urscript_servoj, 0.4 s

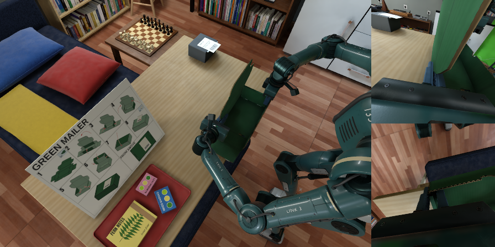R joints 60 39 -71 115 -112 98 -110, 389 -132 864, 0 0 -100, -2 100 0, 17. L joints 38 33 -46 76 -58 61 -87, 504 60 872, 4 -97 -26, -100 -3 -3, 3. Torso joints 383. Base. Camera 322 618 1704, 30 -44 -85, -82 -57 0
servoj([1.0442, 0.6740, -1.2450, 2.0034, -1.9505, 1.7122, -1.9238]) # right
rq_move(216) # right
servoj([0.6569, 0.5757, -0.8086, 1.3291, -1.0048, 1.0578, -1.5148]) # left
rq_move(249) # left
set_torso([0.383])
set_base([0.000, 0.000, 0.0000])

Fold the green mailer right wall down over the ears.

servoj([1.0443, 0.6678, -1.2472, 1.9946, -1.9526, 1.7143, -1.9167]) # right
rq_move(255) # right
servoj([0.6552, 0.5691, -0.8081, 1.3155, -0.9984, 1.0735, -1.5300]) # left
rq_move(254) # left
set_base([0.000, 0.000, 0.0001])
